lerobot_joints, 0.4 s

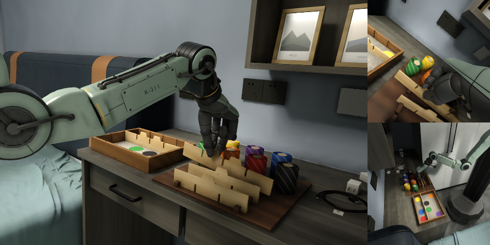R joints 40 21 94 11 -76 -16, 600 -355 95, 4 -1 -100, 92 -38 4, 0, tips 19 47 149, 31 67 150, 8 65 150, -13 49 76. Torso joints 626. Camera -85 -465 311, 94 27 -21, 29 -96 6
{"j1.pos": 39.6, "j2.pos": 20.6, "j3.pos": 93.6, "j4.pos": 11.3, "j5.pos": -76.3, "j6.pos": -16.0, "grip.pos": 0, "thumb_x.pos": 19.3, "thumb_y.pos": 47.3, "thumb_z.pos": 148.9, "index_x.pos": 30.9, "index_y.pos": 66.6, "index_z.pos": 149.9, "middle_x.pos": 7.9, "middle_y.pos": 65.4, "middle_z.pos": 150.4, "ring_x.pos": -13.3, "ring_y.pos": 48.7, "ring_z.pos": 76.0, "t1.pos": 626.4}

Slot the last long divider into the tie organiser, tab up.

{"j1.pos": 29.3, "j2.pos": 19.0, "j3.pos": 101.2, "j4.pos": 4.5, "j5.pos": -80.5, "j6.pos": -5.9, "grip.pos": 0, "thumb_x.pos": 20.4, "thumb_y.pos": 56.4, "thumb_z.pos": 145.8, "index_x.pos": 29.9, "index_y.pos": 61.9, "index_z.pos": 148.1, "middle_x.pos": 7.4, "middle_y.pos": 59.5, "middle_z.pos": 147.9, "ring_x.pos": -13.3, "ring_y.pos": 49.7, "ring_z.pos": 71.0, "t1.pos": 626.4}
